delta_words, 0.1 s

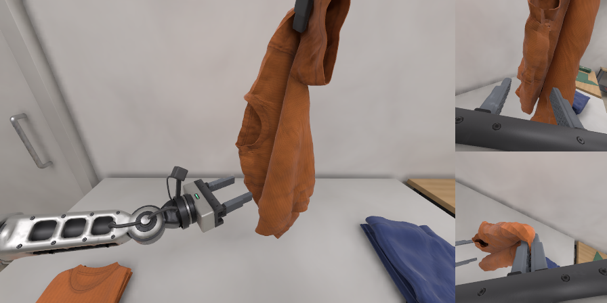R 123 -68 340, 17 67 72, 73 -58 36, 3. L 26 271 330, 86 0 52, 52 0 -86, 64. Base. Head 0 27. Camera 1370, 0 45 89, 100 0 0

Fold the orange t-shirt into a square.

R right 0 open 3 L right 16 away 9 tipaway 0 B500500500
